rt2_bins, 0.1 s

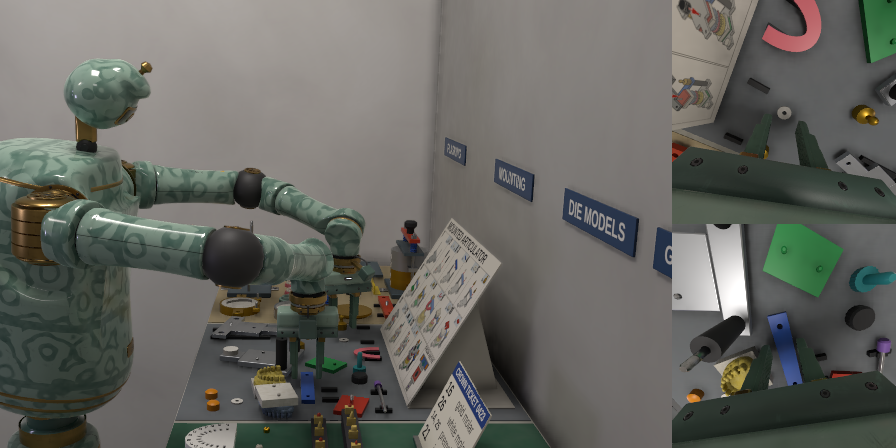R 495 -92 878, 1 -1 -100, 100 -2 1, 34. L 582 155 891, 1 1 -100, -96 -27 -1, 33. Base. Camera 441 -1476 1426, 7 98 -19, 100 -7 3

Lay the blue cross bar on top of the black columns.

0 129 128 126 128 128 128 177 128 128 128 128 128 128 177 128 128 128
